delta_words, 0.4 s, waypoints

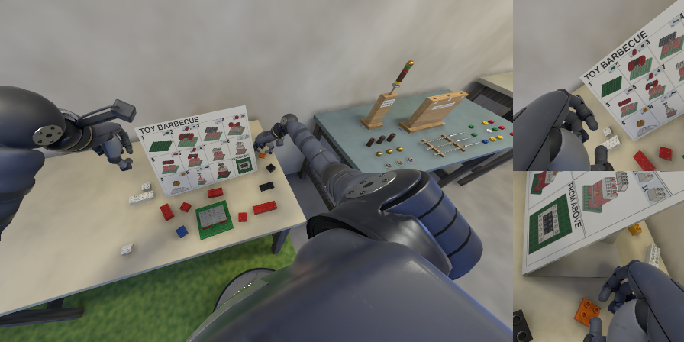R 31 640 598, 0 100 -1, -96 0 26, 12, tips 18 28 106, 17 66 108, 7 43 74, -9 40 66, -21 39 60. L -314 325 280, 0 100 0, 37 0 -93, 12, tips 18 -28 106, 17 -66 108, 6 -44 74, -10 -40 66, -22 -39 59. Base. Head -37 53. Camera 663, 0 80 60, 100 0 0

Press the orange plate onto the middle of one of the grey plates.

R down 20 away 1 tipaway 0 close 1t500500500i500500500m500500500r500500500l500500500 L right 0 open 1t500500500i500500500m500500500r500500500l500500500 B500500500 E501500
